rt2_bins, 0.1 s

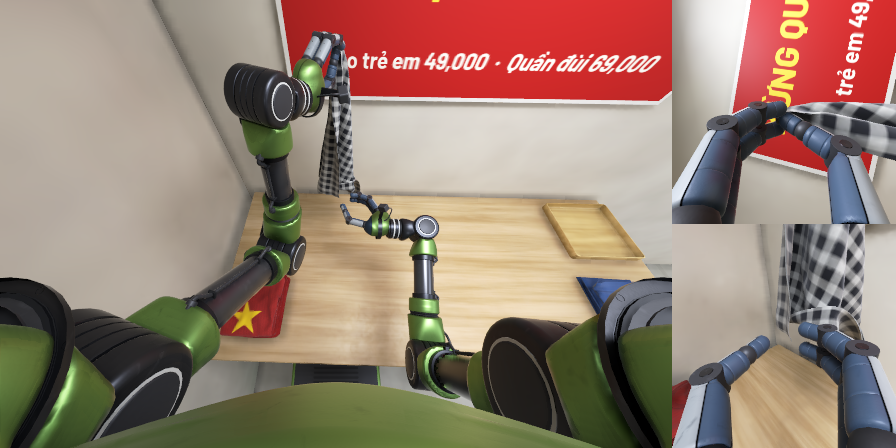R 545 -43 1152, 68 73 0, 73 -68 0, 29, tips 0 -24 145, 12 23 147, -12 23 147. L 640 0 1529, 87 -44 23, 21 -10 -97, 0, tips 0 4 141, 12 -6 143, -12 -6 143. Base. Head 0 57. Camera 104 -1 1719, 54 0 -84, 0 -100 0

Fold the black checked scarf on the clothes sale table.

0 128 128 128 128 128 128 194 128 128 128 128 128 128 128 128 128 128 128 128 128 128 128 255 128 128 128 128 128 128 128 128 128 128 128 128 128 128
